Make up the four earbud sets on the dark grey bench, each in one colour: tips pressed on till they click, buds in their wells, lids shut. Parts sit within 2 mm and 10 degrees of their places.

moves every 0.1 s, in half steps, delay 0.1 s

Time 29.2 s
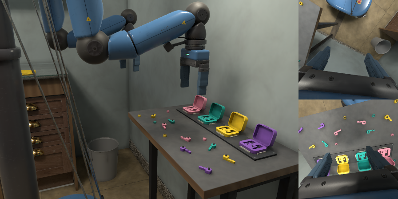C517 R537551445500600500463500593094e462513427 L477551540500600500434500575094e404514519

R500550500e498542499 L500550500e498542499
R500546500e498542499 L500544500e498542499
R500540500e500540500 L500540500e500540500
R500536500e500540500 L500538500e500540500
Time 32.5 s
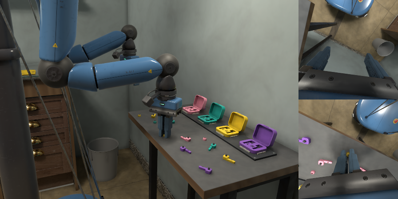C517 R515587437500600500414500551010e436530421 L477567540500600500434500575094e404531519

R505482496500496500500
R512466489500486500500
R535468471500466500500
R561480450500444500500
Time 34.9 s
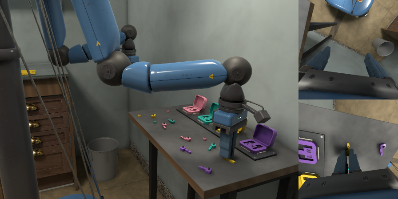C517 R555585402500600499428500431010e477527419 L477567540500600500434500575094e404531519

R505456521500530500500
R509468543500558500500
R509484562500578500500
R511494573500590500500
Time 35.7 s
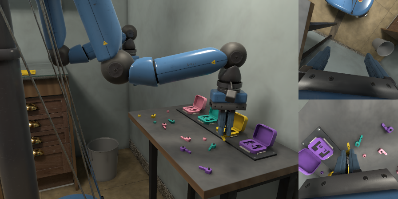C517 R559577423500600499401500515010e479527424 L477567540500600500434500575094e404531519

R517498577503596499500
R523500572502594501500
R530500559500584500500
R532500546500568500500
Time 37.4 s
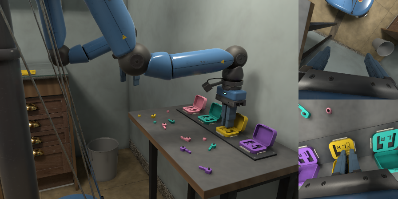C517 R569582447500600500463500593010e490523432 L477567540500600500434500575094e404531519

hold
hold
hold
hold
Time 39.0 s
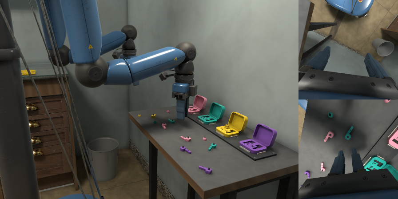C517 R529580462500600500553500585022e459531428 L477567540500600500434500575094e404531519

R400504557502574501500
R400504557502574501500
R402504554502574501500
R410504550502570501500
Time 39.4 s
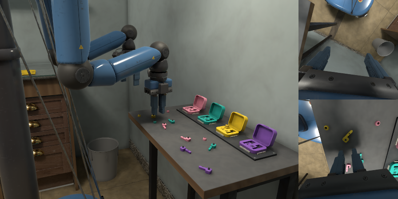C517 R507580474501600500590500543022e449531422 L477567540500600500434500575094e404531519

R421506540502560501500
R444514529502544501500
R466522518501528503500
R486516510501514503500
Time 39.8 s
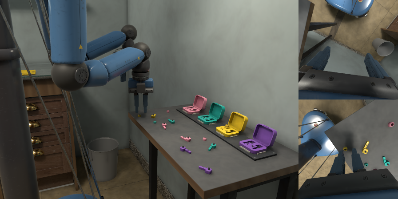C517 R492583482501600500600499505022e447531417 L477567540500600500434500575094e404531519

hold
hold
R500498500500500500500
hold
R500502500
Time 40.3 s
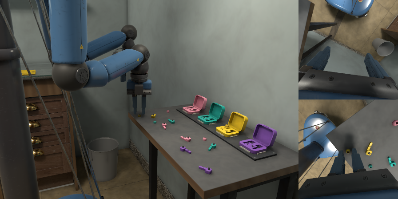C517 R491584483500600500600500501022e447531417 L477567540500600500434500575094e404531519

R499510502
R499514504
R501512503
R500510500500500500478
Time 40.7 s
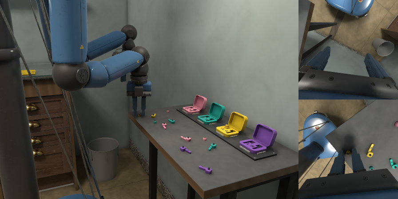C517 R491586483500600500600500501022e447531417 L477567540500600500434500575094e404531519

hold
hold
hold
hold
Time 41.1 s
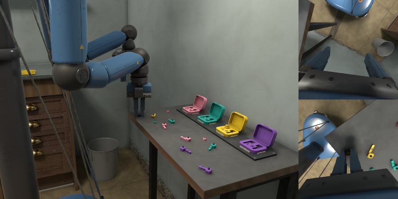C517 R491587483500600500600500501010e447531417 L477567540500600500434500575094e404531519

hold
R500496500
R506482499500506500500
R517466497501516498500
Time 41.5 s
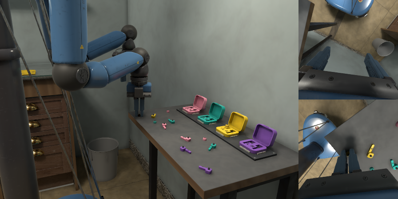C517 R491587483500600500600500501010e447531417 L477567540500600500434500575094e404531519

R544468489500540500500
R567482483500560500500
R561498486500554500500
R540508491498538499500
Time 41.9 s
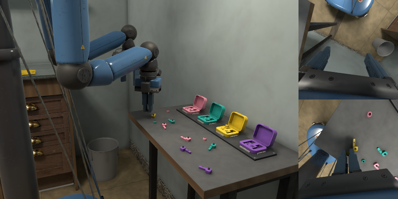C517 R502581481500600501595500468010e449531420 L477567540500600500434500575094e404531519

R518508495498520499500
hold
hold
hold
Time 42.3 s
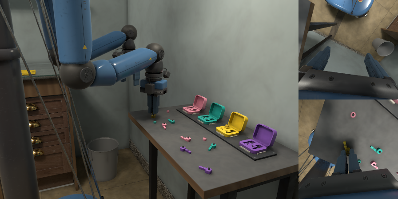C517 R505582480500600500590500456010e451531422 L477567540500600500434500575094e404531519

hold
R501502503
R499506504
R501512503
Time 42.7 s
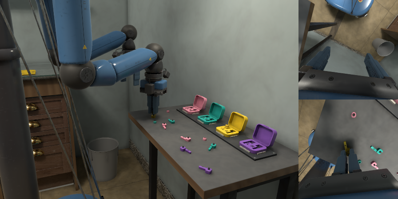C517 R505583480500600500590500456010e451531422 L477567540500600500434500575094e404531519

R500518500
R500516500
hold
R500488500
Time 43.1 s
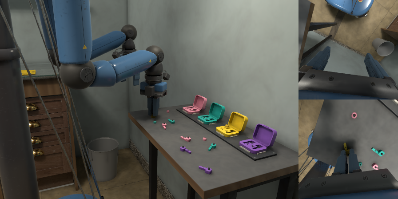C517 R505585480500600500590500456010e451531422 L477566540500600500434500575094e404531519

R504466498500494500500
R526458484500468500500
R549468468500440500500
R565484455500424500500
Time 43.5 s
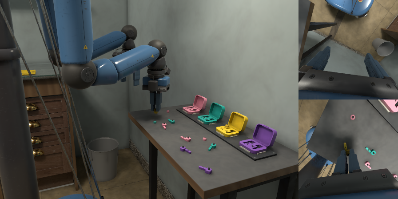C517 R509578478500600500596500472010e451531423 L477567541500600500434500575094e404531519

R575494447500416500500
R579500445498412499500
R580500443498410499500
R580500441498410499500
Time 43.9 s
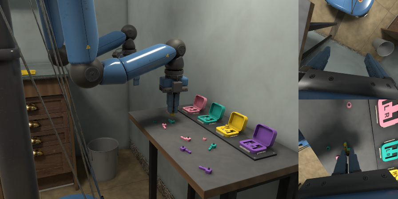C517 R525577467500600501594500535010e456531427 L477567540500600500434500575094e404531519

R580498441498410499500
R581498442499408497500
R584500441499406497500
R588500442498404499500
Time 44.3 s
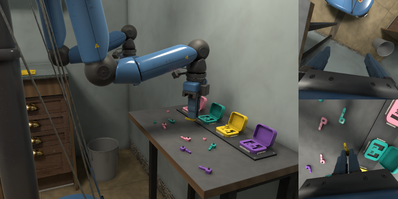C517 R543577453500600501551499586010e466530429 L477567540500600500434500575094e404531519

R593498445498402499500
R592498451498404499500
R583500465498416499500
R570502480498434499500
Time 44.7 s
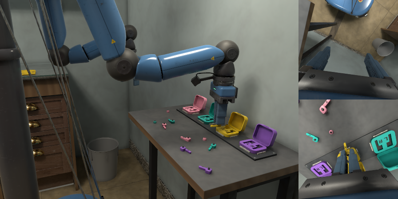C517 R562577442499600500482500598010e482526429 L477567540500600500434500575094e404531519

R548508494501464498500
R528514502501488498500
hold
R502502501
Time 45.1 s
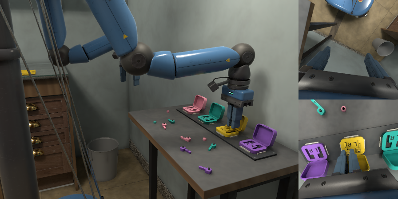C517 R572580440500600500460500592010e492522429 L477567540500600500434500575094e404531519

hold
hold
R502502501
R502504501
R500508500
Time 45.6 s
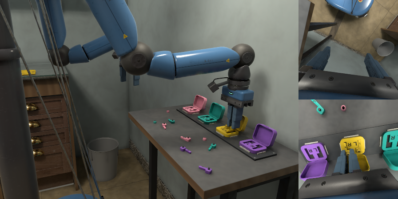C517 R572580440500600500460500592010e493522430 L477567540500600500434500575094e404531519

R500510500
R498508499
R500504500500502500510
R500502500500502500508
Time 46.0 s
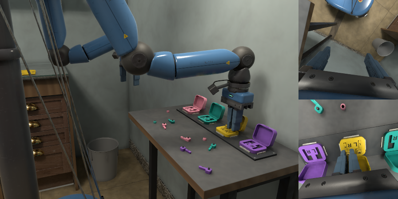C517 R572582440500600500460500592010e493522430 L477567540500600500434500575094e404531519

hold
hold
hold
hold
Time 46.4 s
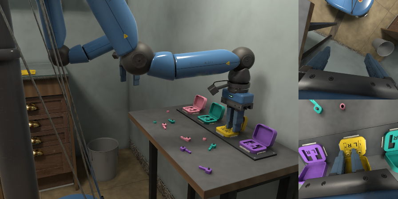C517 R572582440500600500461500592018e493522430 L477567540500600500434500575094e404531519

R498498499
R489486495
R475476490500506500500
R449482482500536500500
R426494473500570500504
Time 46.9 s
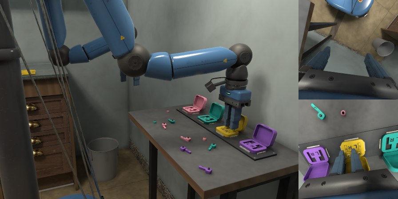C517 R568579439500600500466500594018e490523429 L477567540500600500434500575094e404531519

R412508469500588500500
R414520470500590500500
R434526476499570502500
R460524487499544502500
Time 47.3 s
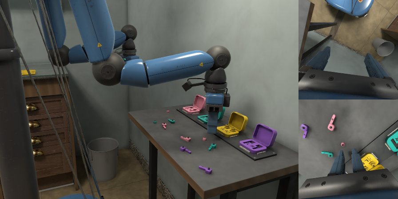C517 R550581433501600500527500596022e472529426 L477567540500600500434500575094e404531519

R482516495502522501500
hold
hold
hold
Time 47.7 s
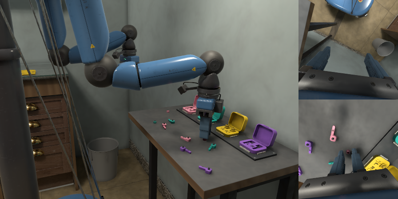C517 R547584432500600501541499591022e467530425 L477567540500600500434500575094e404531519

R500508500
R498516499
R500514500
R500510500498500499478
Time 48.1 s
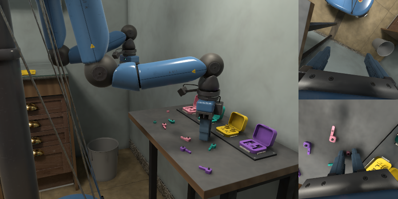C517 R546586432500600501541500591022e467530425 L477567540500600500434500575094e404531519

hold
hold
hold
hold
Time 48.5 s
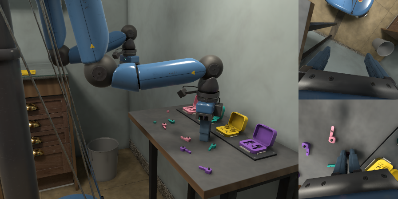C517 R546587432500600500541500591011e467530425 L477567540500600500434500575094e404531519

hold
R500496500
R494482498500506500500
R482466498500518500500
R457468495500546500500
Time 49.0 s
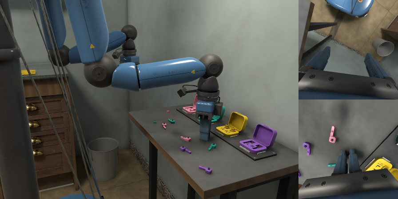C517 R546586431500600500542500591011e466530425 L477567540500600500434500575094e404531519

R435480492502568501500
R441496491502562501500
R463508494500542500500
R482508498499520502500
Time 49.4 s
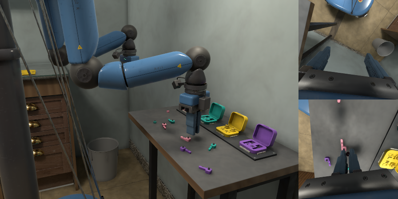C517 R536581430500600500571500570011e456531424 L477567540500600500434500575094e404531519

R496504499
hold
R500500500500500500500
hold
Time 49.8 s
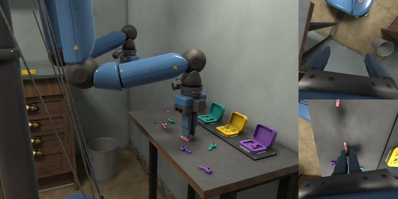C517 R533582430500600500580500560011e454531424 L477567540500600500434500575094e404531519

R500502500
R500506500
R500514500
R500518500
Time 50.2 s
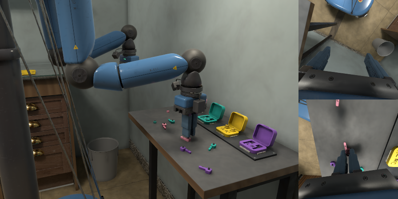C517 R533583430500600500580500560011e454531424 L477567540500600500434500575094e404531519

R500516500
hold
R500488500
R499464504500496500500
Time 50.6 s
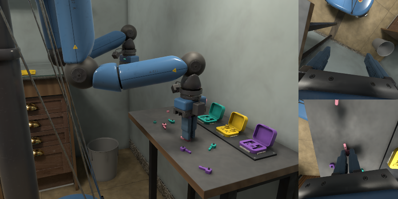C517 R533585430500600500580500560011e454531424 L477567540500600500434500575094e404531519

R507458529500480500500
R511468558500462500500
R514482585500446500500
R515494602502438501500
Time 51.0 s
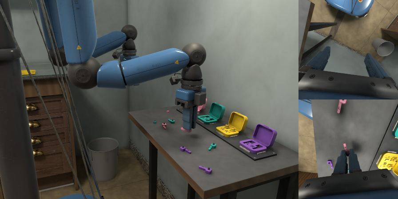C517 R534578436500600500570500571011e456531425 L477567540500600500434500575094e404531519

R515500609502436501500
R515500609502436501500
R516500608500436500500
R517500609501436498500
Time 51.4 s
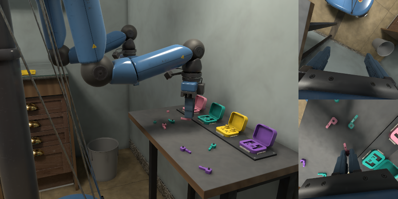C517 R537577456500600499536501593011e465530429 L477567540500600500434500575094e404531519

R520498608503436499500
R526498603502438501500
R532500588500446500500
R536500571501456498500
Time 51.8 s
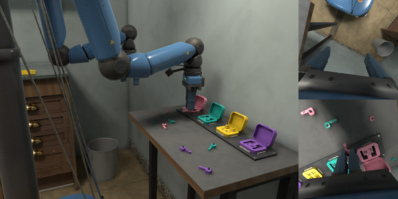C517 R542577482500600499482501598011e476527440 L477567540500600500434500575094e404531519

R531508543503474499500
R522514520
R511512505
R503502502500500500500
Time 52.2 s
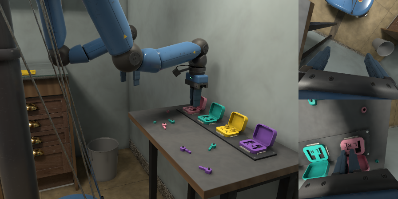C517 R549579493500600500461500592011e484523447 L477567541500600500434500575094e404531519

hold
hold
R500502500
R500506500
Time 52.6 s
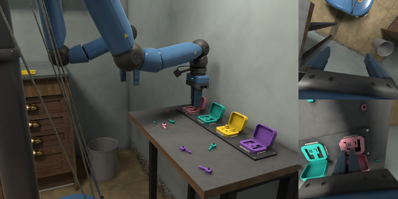C517 R550579493500600500461500592011e485522447 L477567540500600500434500575094e404531519

R500508500
R500510500
R500508500
R498504499500500500510
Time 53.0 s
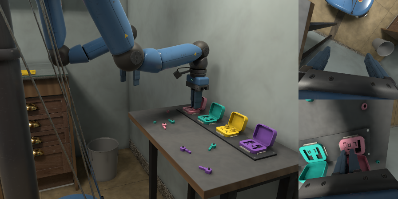C517 R550581494500600500461500592011e485522447 L477567540500600500434500575094e404531519

R498502499500500500508
hold
hold
hold
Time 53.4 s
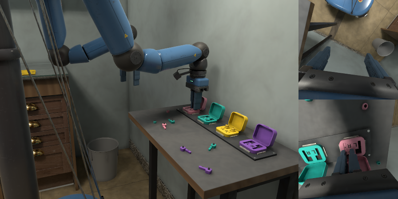C517 R549582493500600500461500592016e484522447 L477567540500600500434500575094e404531519

hold
R498498499
R491486496
R473476494500496500500
R443482495500472500500
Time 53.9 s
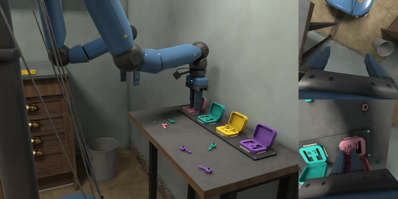C517 R549581493500600500461500592019e484523447 L477567540500600500434500575094e404531519

R417494501500446500503
R403508511500434500500
R406518520500434500500
R427526518500448500500
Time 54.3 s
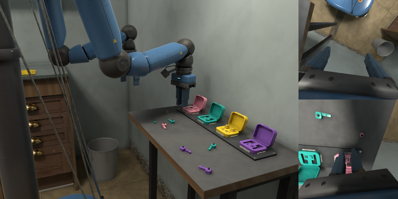C517 R533579494500600500433500574022e472527441 L477567540500600500434500575094e404531519

R456526511500466500500
R481516504499484502500
hold
hold
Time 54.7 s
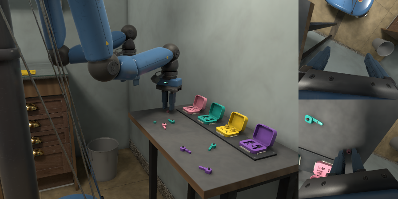C517 R521584496500600500415500552022e466529439 L477567540500600500434500575094e404531519

hold
R499508502
R497516501
R499514502
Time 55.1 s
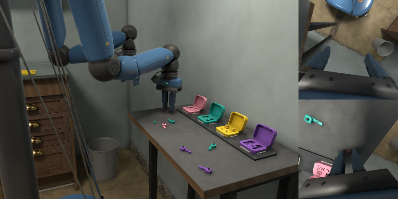C517 R521585497500600500415500553022e466529439 L477567540500600500434500575094e404531519

R500510500500500500478
R500504500
hold
hold
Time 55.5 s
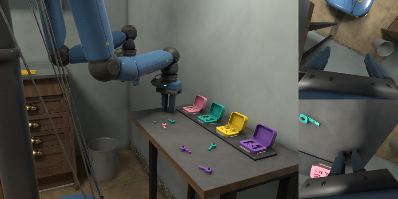C517 R521587497500600500415500553022e466529439 L477567540500600500434500575094e404531519

hold
hold
R500496500500498500500
R499482494500494500500
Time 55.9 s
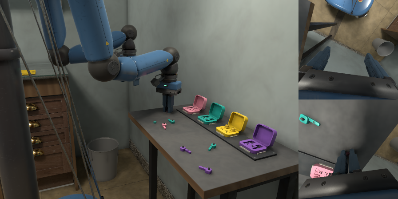C517 R521587497500600500415500553011e466529439 L477567540500600500434500575094e404531519

R497466483500488500500
R493468454500474500500
R489480424500456500500
R484492397500440500500
